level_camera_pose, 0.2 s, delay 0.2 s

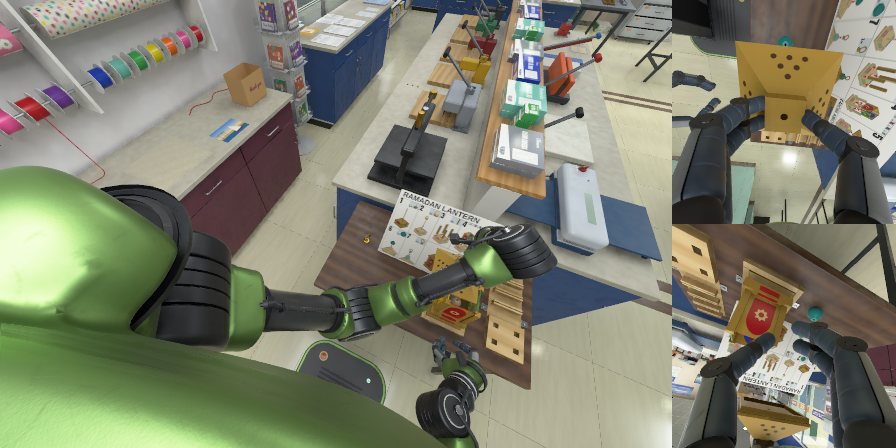R 321 730 74, 22 77 59, -96 28 -1, 17, tips 0 -18 146, 12 16 147, -12 17 147. L 346 581 246, 0 100 0, 40 0 92, 34, tips 0 26 144, 12 -25 146, -12 -25 146. Base. Camera 934, 0 83 55, 100 0 0
R580683269522577559404528499017t500500500i500500500m500500500 L586645311500600500540500592034t500500500i500500500m500500500 B500500500

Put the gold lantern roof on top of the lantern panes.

R580683269522577559404528499018 L612641303500600500543500590019t500475490i500522492m500522492
